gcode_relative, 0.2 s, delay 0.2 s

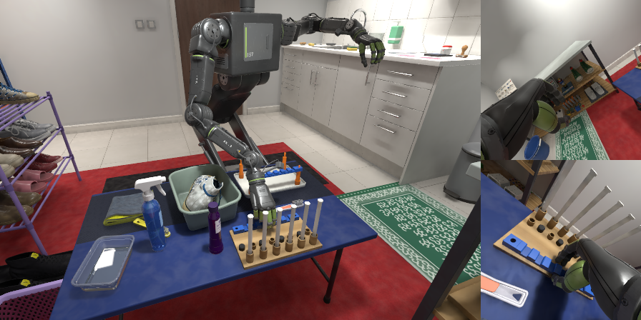R 507 -299 30, 7 -3 -100, 94 -35 8, 26, tips 15 26 124, 24 68 126, 6 67 125, -10 40 65, -22 39 59. L 394 411 499, 36 -14 -92, -85 35 -39, 30, tips 15 -24 124, 21 -69 126, 4 -70 125, -13 -71 121, -27 -72 110. Base. Camera 980 -777 631, -70 54 -47, 61 79 0

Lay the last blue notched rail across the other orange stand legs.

T1 G91 G1 X0.0 Y0.0 Z0.0 A0.0 B0.0 C0.0 S15.8
T1 M100 (thumb) 0.4 5.9 -0.4
T1 M100 (index) 0.1 -5.4 0.5
T1 M100 (middle) 0.0 -5.1 0.2
T2 G91 G1 X0.0 Y0.0 Z0.0 A0.0 B0.0 C0.0 S30.6
